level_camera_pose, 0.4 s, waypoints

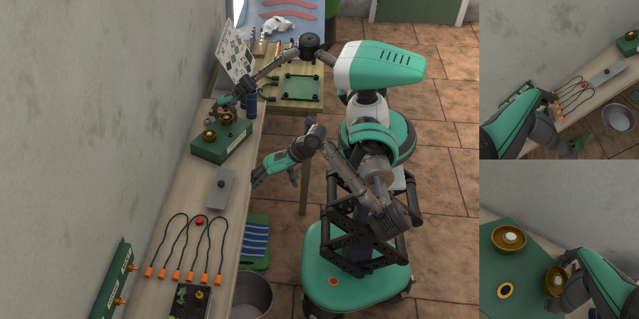R -85 1226 1662, 1 100 3, -92 0 40, 71, tips 15 2 124, 24 88 125, 7 88 125, -10 41 61, -21 39 56. L 87 981 1005, 0 100 0, 99 0 -15, 96, tips 15 12 123, 21 -106 124, 4 -106 125, -13 -107 122, -28 -104 102. Base. Camera 1316, -1 66 75, 100 2 0
R479806666501600503408500540071t500500500i500500500m500500500r500500500l500500500 L522745501500600500599500485096t500500500i500500500m500500500r500500500l500500500 B500500500

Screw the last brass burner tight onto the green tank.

R479806665499600501406500465068t500503500m499500500r500500503l500500502
